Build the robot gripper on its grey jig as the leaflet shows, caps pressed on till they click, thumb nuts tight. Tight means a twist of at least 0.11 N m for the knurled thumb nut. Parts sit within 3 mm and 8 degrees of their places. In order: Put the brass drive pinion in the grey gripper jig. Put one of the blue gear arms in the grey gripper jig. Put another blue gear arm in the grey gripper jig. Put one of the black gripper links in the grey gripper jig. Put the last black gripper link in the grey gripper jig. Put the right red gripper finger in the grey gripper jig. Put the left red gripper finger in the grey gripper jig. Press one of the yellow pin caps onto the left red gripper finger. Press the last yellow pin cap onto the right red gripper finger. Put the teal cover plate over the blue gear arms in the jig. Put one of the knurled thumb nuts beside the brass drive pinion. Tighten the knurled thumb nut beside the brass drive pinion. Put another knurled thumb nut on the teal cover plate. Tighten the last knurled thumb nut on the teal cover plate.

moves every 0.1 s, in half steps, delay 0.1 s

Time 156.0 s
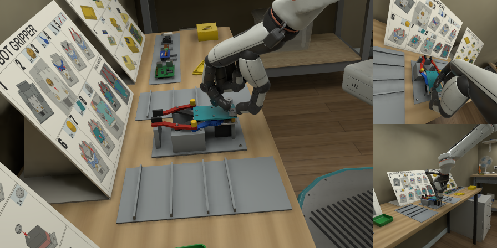C530 R518599432496600502420496560001t521549655i526579656m509564590r485561580l469559572e616482471

Rt510521489i503487493
R500500500
Rt508518491i502489495
Rt503508497i500495498
Rt499500500i499500500
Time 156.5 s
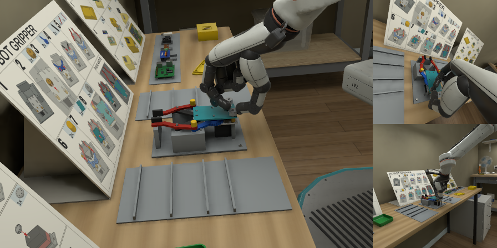C530 R518598432496600502420496559002t522549655i527580656m509564590r485561580l469559572e617482472

Rt500499500i500501500
Rt500498500i499502500
Rt501497500i500503500
Rt501495500i499506500m500500501r501500501l500500501
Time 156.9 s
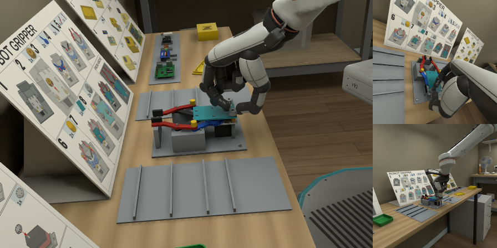C530 R518598432496600502420496560003t521547655i526580656m509564590r485561580l469559572e617482472

Rt502494500i499507500m500499507r501500504l499500504
Rt502498499i499506500m500499508r501497508l500497507
Rm499500509r500498505l500498504
Rt501502500i500501501m499500508r500496506l502497505
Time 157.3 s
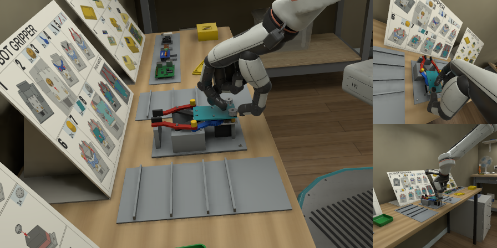C530 R518599432496600502420496560012t523542655i525588656m509563596r487560585l468558577e616482471

Rm500498505r499497505l502498504
Rm500500503l502498504
Rm500500502r500500503l501500503
Rr500501502
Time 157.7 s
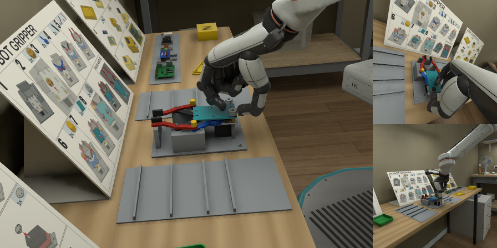C530 R518599432497600502420496560011t524544655i525590657m509562604r486556592l470555583e616482471

Rt500501500m500500502l500501501
R500498500498488499500r500501501
R501500498498474499500
R503500499500466500500
R502498501500464500500
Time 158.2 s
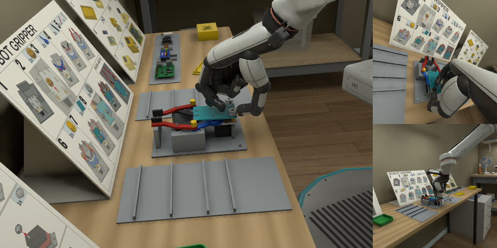C530 R518599431497600501415497552010t524544655i525590657m509562605r486557594l470556584e618481473

R501496503500462500500
R501498503497464501500
R499498502497464501500
R499498502499466502500
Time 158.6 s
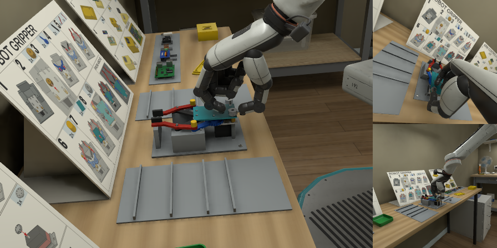C530 R518599431497600501404497526010t524544655i525590657m509562606r486557594l470556584e622479478

R501498503499478502500
hold
hold
R501498503500500500500t500501500i500498500
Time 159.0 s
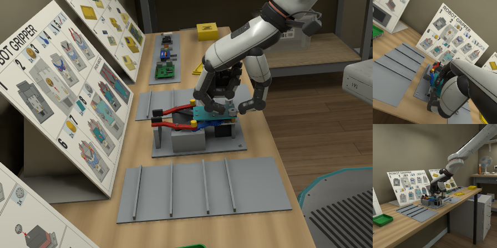C530 R518599431496600500400496509010t524544655i525590657m509562606r486557594l470556584e624479481

Rt500505500i500494500
hold
Ri501494500
Rt500498499i501494499
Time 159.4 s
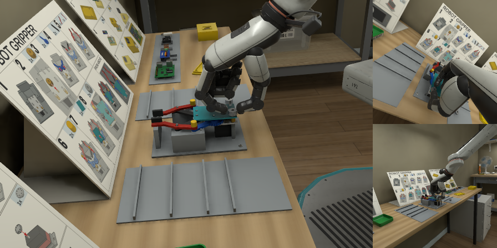C530 R518599431496600500400496509004t524548655i525585657m509562606r486557594l470556584e624479481

Ri501494499
Rt500502499i500498499
Rt501510496i501492495m500500497r500500497l500500498
Rt502516493i503486491m500499495r500500496l501500496
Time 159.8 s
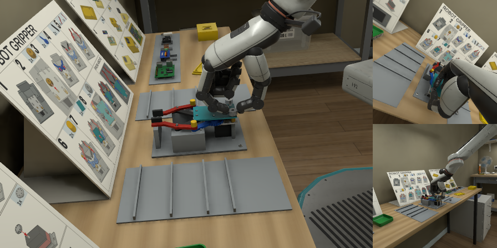C530 R518599431496600500400496509002t524548654i526581657m509562605r486557594l470556584e624479481

Rt501511495i502489494r500500496
Rt501512495i502488494m500500495r500500496l501501496
Rt501511496m500500495r500500496l501501496
Rt501508497i501492496m500500496r500501496
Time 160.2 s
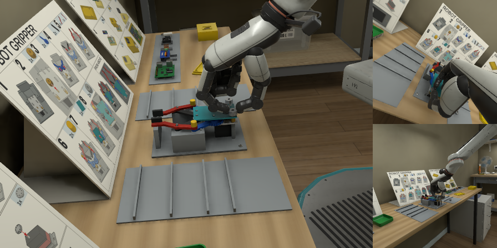C530 R518599431496600500400496509001t524549654i526581657m509561599r486557588l470556579e624479481

Rm500500496r500501496l500501497
Rm500500496r499501496l500501497
Rm500500496r499501496l500501497
Rm500501497l500501497
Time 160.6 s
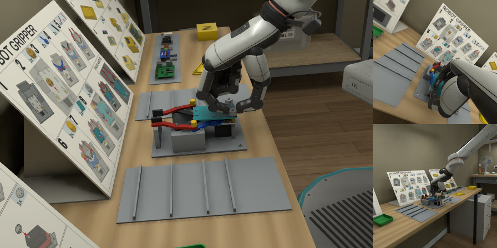C530 R518599431496600500400496509001t524549654i526581657m509561593r486558583l470558575e624479481

Rm500501497r500502498l500501498
hold
Rm500502498r500502499l500501499
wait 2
R502500501500514500500
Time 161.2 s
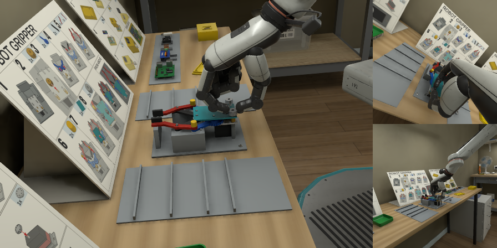C530 R518599431496600500400496509002t524549654i526581657m509564589r486560580l469560572e624479481

R502502501500528500500i502491496r499501499
R503502502500534500500t502509497
R503502502500534500500t503511496i502489495
R503502502500534500500t504512494i502487493
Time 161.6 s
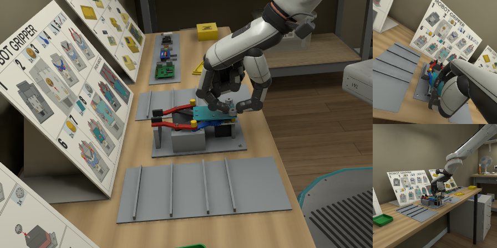C530 R518599431496600500403496526002t523549654i526581657m509564589r486561579l469560572e622479478

R502502501501534498500t504514494i502486493
R503502499501534498500m500500501
R503504499501536498500t505515493i503486493r500500501l501499501
R504504500500536500500t506516492i503485492m500500501
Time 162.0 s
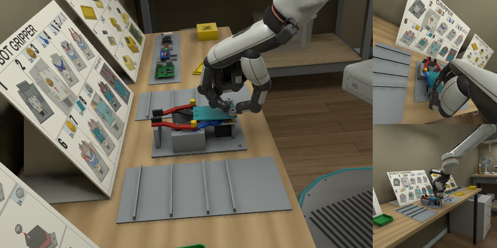C530 R518598431497600501413497549002t521549654i526581656m509564589r485561579l469560572e619481474

R504504500500534500500m500500501
R503504499501534498500t507517492i502484492
R503504499501536498500
R503504499501536498500t508518491i503484491r500500499
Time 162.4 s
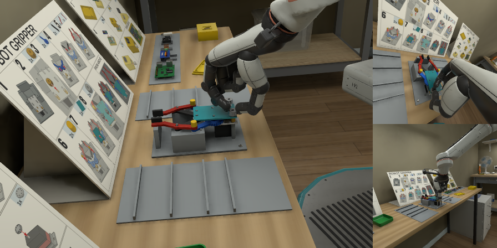C530 R518598431497600502429497570001t520549654i526580656m509564590r486561581l469559573e614483469

R504504500501534498500
R503504499500536500500
R501504498500534500500
R501504498501520498500
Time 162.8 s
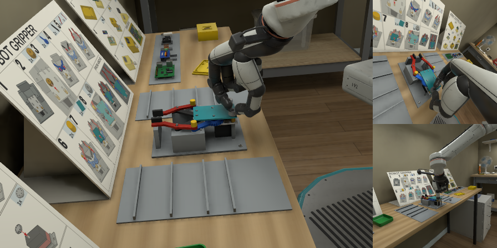C530 R519598431498600502450497586001t519549654i526580656m509564590r486561580l469559573e609486464

Rt510519490i503484492m500500499r500501499l500501499
hold
hold
R502498501500500500500
hold
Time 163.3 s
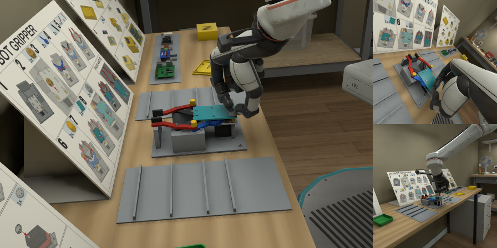C530 R519598431499600503457497590001t519549654i526580656m509564589r486561579l469560572e607488462

hold
hold
R502498501500500500500t510519490i503485493
hold
hold
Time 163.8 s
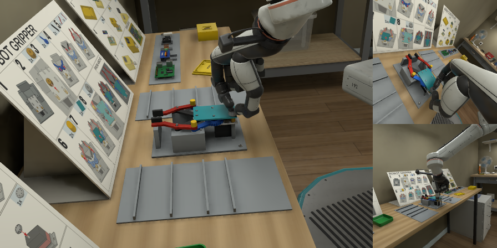C530 R519598432499600503456497590001t521549655i526580656m509564589r486561579l469560572e607488462

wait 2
Rt505510495i501492496
Rt499500500i500499500
Rt500499500i500501500
Rt500498500i500502500
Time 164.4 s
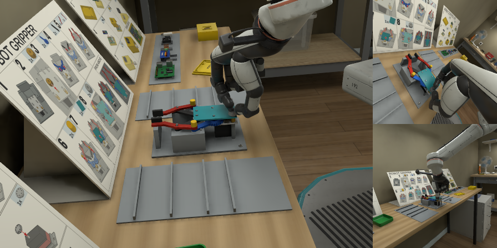C530 R519598432499600503456496590001t521549655i527579656m509564589r486561579l469560572e607488462

Rt501497500i500503500
Rt500496500i499503500
Rt501495500i499508500m500499506r500497504l501498505
R501498503t502497500i499507500m500499508r500496505l500498504
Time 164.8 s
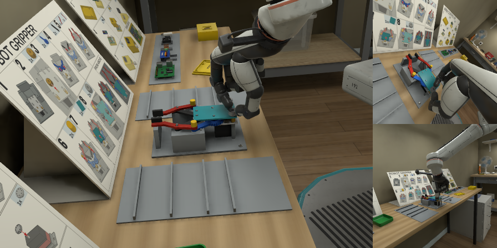C530 R519598431499600503457497590007t521545655i526583656m509564589r486561580l469560572e607488462

Rt502499500m500500508r500497509l501497508
Ri499501500m500500508r500499507l500500505
Rt501501500m500499507r500500506l500501504
Rm500499505r500500503l501500502
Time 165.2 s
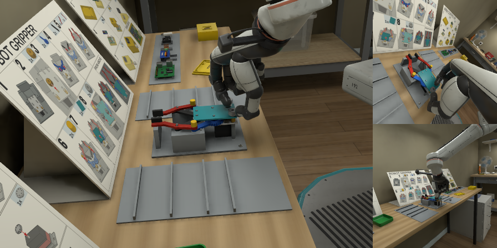C530 R519598431499600503457497590011t523543655i525589656m509563601r486557590l469557580e607488462

Rr500500503l501500502
Rm500500502l500499502
Rr500500502l500499502
R501494503
R501488503500496500500l501499501
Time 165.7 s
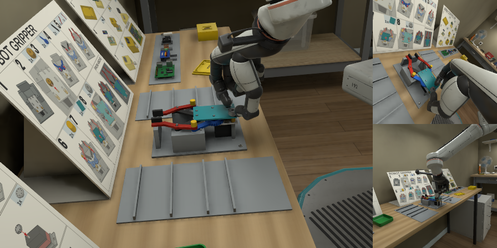C530 R519598431499600503457497590010t524544655i525589656m509562605r486557594l469556584e607488462

R502480505500486500500
R501476510500474500500
R500476521500462500500
R500478532500450500500
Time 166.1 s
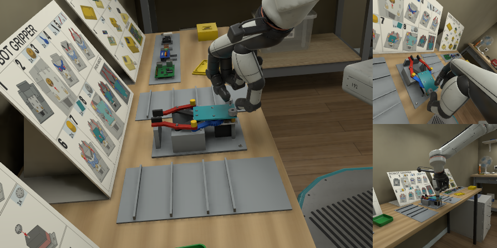C530 R519594433499600503444496583010t524544655i525589656m509562605r486557594l470556584e610485465

R500484541497444501500
R500492546497442501500
R500498546499442502500
R501504544499442502500
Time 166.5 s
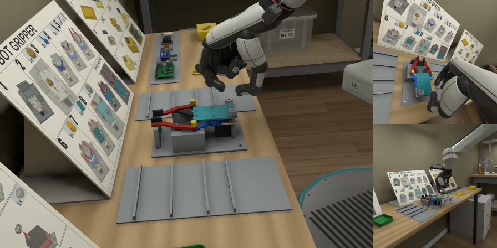C530 R519592441498600502415497552010t524544655i525589656m509562605r486557594l470556584e622479478

R501508544499442502500
R501510544499442502500
R499510538499450502500
R499506527496468503500
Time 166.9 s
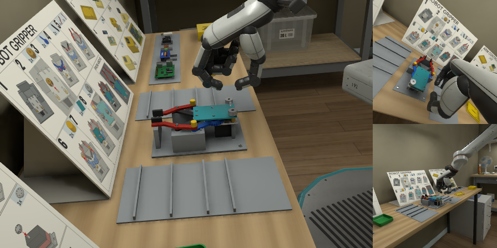C530 R518595450497600501401497510010t524544655i525589656m509562605r486557594l470556584e632477487

R498504520497476501500
R499504518499478502500
R500504516499480502500
R500504516500480500500
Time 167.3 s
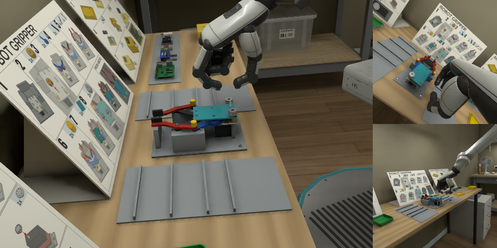C530 R518596454496600500401496490010t524544655i525589656m509562605r486557594l470556584e634477489

R498504515500482500500
R499504513500484500500
R500504512500484500500
R500504512498484499500
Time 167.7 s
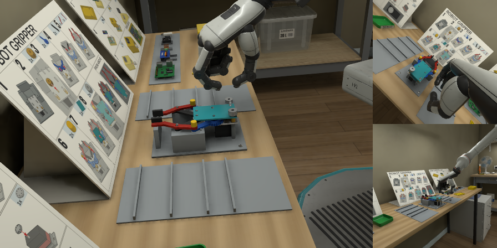C530 R518597457497600500403497477010t524544655i525589656m509562605r486557594l470556584e634477489

R500504512497484501500
R500504512499484502500
R500506512500484500500
R499506513500480500500
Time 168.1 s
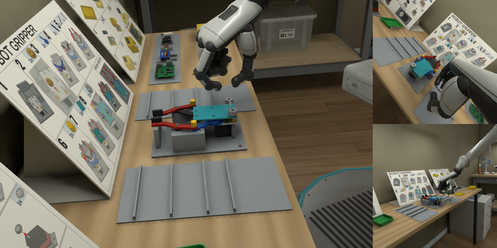C530 R518598459496600499406496465010t524544655i525589656m509562605r486557594l470556584e633477490

R500508516500476500500
R499508518500474500500
R499510518498474499500
R499512522498468499500
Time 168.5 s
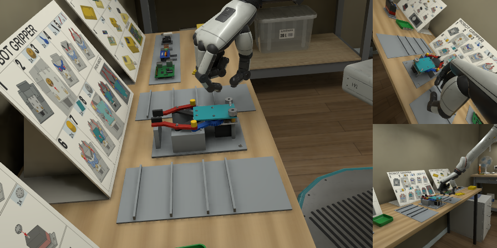C530 R517600462497600498414496448010t524544655i525589656m509562605r486557594l470556584e629477490

R498516529500456500500
R499522531500448500500
R500524530500450500500
R500522525498458499500
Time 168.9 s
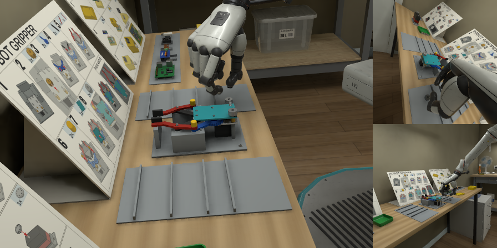C530 R517604468497600497437496423010t524544655i525589656m509562605r486557594l470556584e619479492

R501520519498466499500
R500516512501476498500
R502510505501486498500
R502504501501492498500
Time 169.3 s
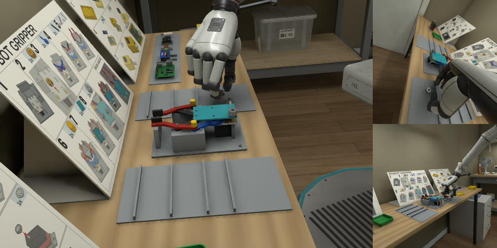C530 R516608471497600496456495410010t524544655i525589656m509562605r486557594l470556584e609482495

hold
hold
hold
R504504500
R510508499
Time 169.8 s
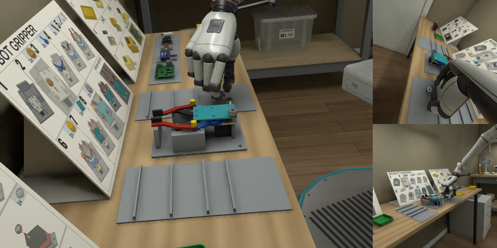C530 R516608471498600497458496409010t524544655i525589656m509562605r486557594l470556584e607483495

R512514495
R512516495
R508514498
R504512500
